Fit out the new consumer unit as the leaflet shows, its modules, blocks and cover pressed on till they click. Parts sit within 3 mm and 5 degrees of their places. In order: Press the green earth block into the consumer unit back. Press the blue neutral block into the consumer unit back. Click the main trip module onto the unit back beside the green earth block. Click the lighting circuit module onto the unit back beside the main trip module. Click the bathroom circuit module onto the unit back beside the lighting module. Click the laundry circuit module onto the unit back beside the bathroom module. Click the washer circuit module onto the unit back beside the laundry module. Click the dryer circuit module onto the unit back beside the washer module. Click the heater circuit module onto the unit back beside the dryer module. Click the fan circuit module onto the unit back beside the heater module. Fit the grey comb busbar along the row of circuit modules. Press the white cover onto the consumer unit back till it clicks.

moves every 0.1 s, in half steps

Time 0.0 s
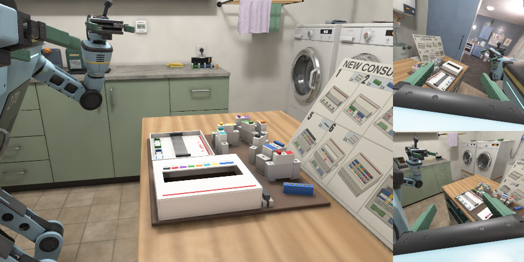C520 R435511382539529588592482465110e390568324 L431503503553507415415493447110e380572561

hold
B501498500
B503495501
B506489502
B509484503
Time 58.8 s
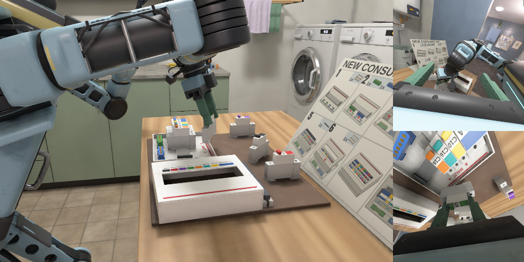C520 R508562439533594491540495591044e505500369 L470503471558507419419493441110e415572525

R452494468506574499500
R452494468504574499500
R452494470503574497500e496490509
R452494470503572497500e497488503
R451496474504570499500e499496502
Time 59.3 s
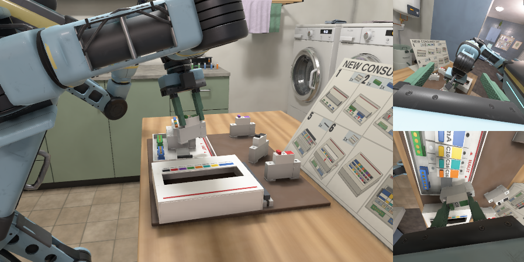C520 R494561430523594475589490544044e504498371 L470503471558507419419493441110e415572525

R455502490504562499500e498502511
R461510509504550499500e496506526
R475516524502530500500e495506530
R490514529e495510530
R498508517e496506519
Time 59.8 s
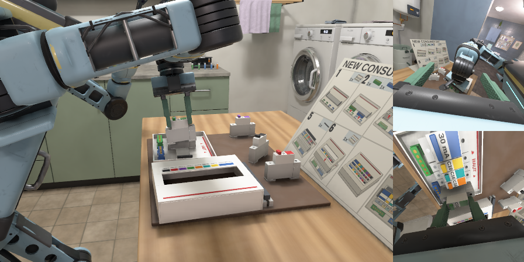C520 R487564433515595471598489514044e503499377 L470503471558507419419493441110e415572525

hold
hold
R500502500
R500500502
R499512506
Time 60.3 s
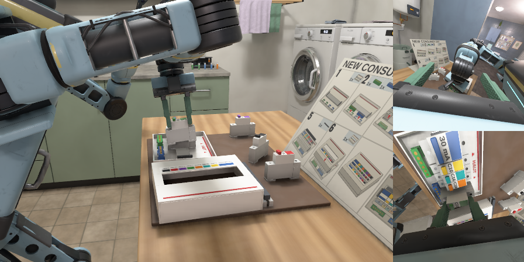C520 R487564434515595471598489515044e503499378 L470503471558507419419493441110e415572525

R498524511498500500500
R498526511
R499520506
R500516502
R500510502
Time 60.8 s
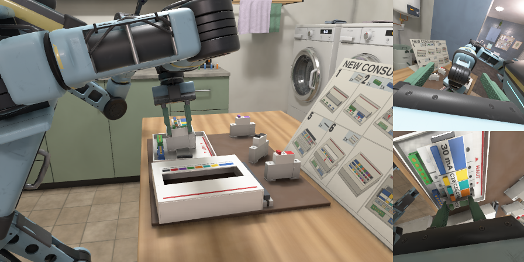C520 R487570436514594470598490515044e503503381 L470503471558507419419493441110e415572525

R503504503
R505502503499500504500
R509504504499500513500
R511506504498500517500
R507510504499498513500
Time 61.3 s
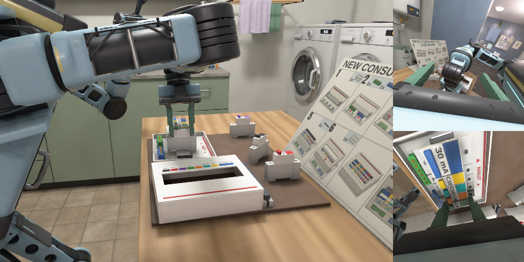C520 R488571437505595468599499514044e503506380 L470503471558507419419493441110e415572525

R503516503499498504500
R501518504
R501520504
hold
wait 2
R500512502
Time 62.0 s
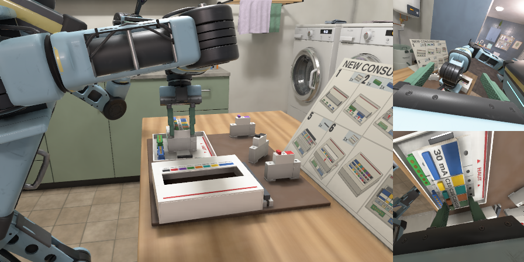C520 R489572437505594467599500514044e503507381 L470503470558507419419493441110e415572525

R500506502504498499510
R500502502
R500496502
R500476500
R504456501504500501500
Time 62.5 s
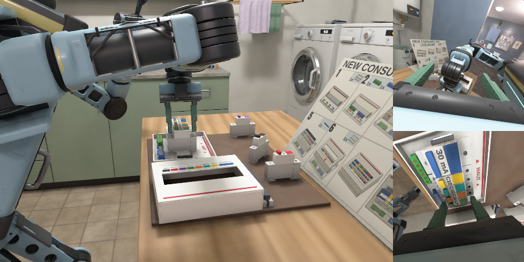C520 R489570437505595468599500515054e503505381 L470503471558507419419493441110e415572525

R520438514511500502500
R540434530517500502500
R562460545526498504500
R581490557534498506506
R588512562536498506500
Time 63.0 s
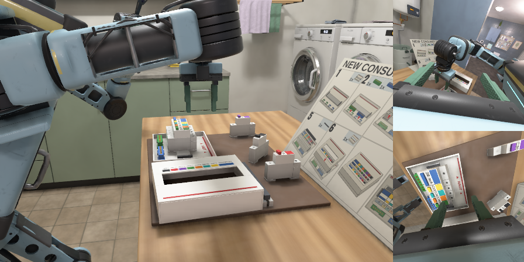C520 R502558447502599488599500516060e504503376 L470503471558507419419493441110e415572525

R589518564538498506500
R587520564540498505500e506532499
R587520564540500503500
R586520562538500504500
R580518560536498504500
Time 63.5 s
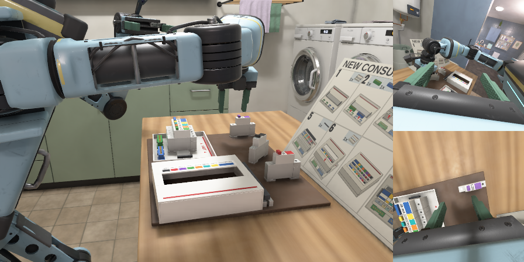C520 R528563465496597526599500517060e505512377 L470503471558507419419493441110e415572525

R562514547528498504500
R542510531519500502500
R520506516510500500500
R505502505
hold
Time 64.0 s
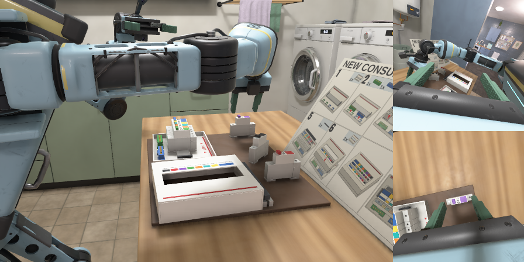C520 R535565471494593537598499518060e504517382 L470503471558507419419493441110e415572525

hold
R500514500
R500528502
R500532502
R500528500
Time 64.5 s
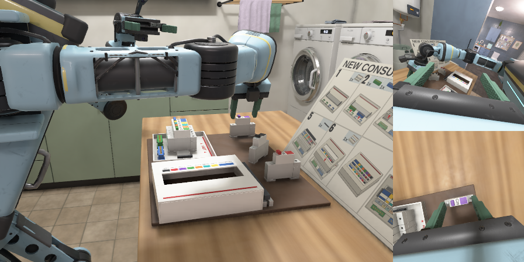C520 R535570471494593537598499518060e504520382 L470503471558507419419493441110e415572525

R500524500
R500522500500502500500
R500512500
hold
hold
R500500500500500500475
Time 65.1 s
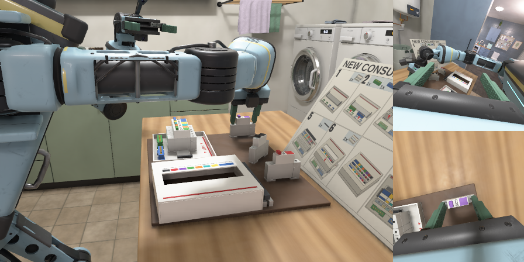C520 R535574471495593537599499517060e504522382 L470503471558507419419493441110e415572525

hold
hold
hold
hold
hold
R495486497
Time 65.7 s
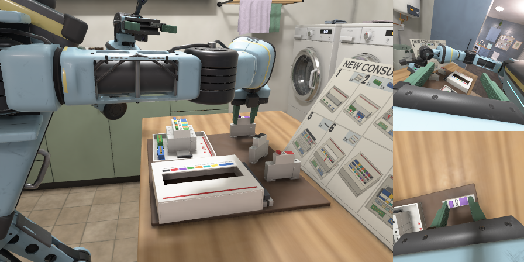C520 R535573471495593537599499517044e504522382 L470503471558507419419493441110e415572525

R490460492
R476442477501500498500
R457446455
R443458439501500498500
R436466435500500498500
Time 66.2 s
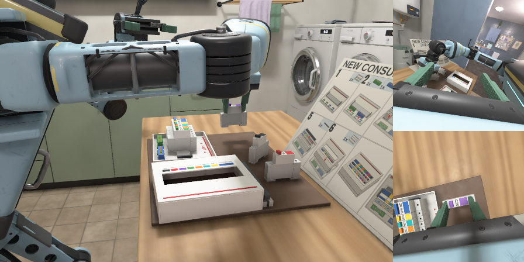C520 R525561460498593538599496516044e508516367 L470503471558507419419493441110e415572525

R433470433500500498500
R431472434500500498500
R433472433499500496500e497476427
R433472431499500496500e494476430
R433474431501502498500e490480430
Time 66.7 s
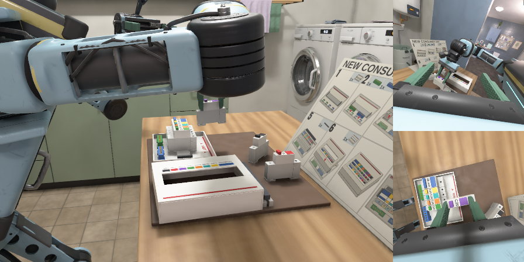C520 R506553442501592538598492516044e508510346 L470503471558507419419493441110e415572525

R433472433501502498500
R432482438500500498500
R429500443500500498500
R440528463500500498500
R462560494500500498500
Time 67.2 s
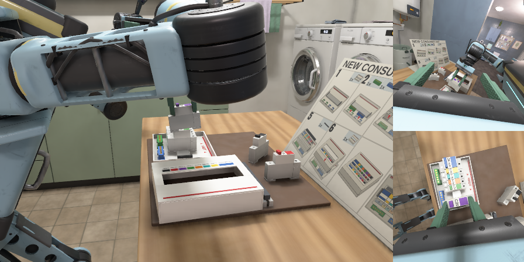C520 R489554428504592539598489515044e505508332 L470503471558507419419493441110e415572525

R481568515e508526519
R492552518
R496528511
R499510504
hold
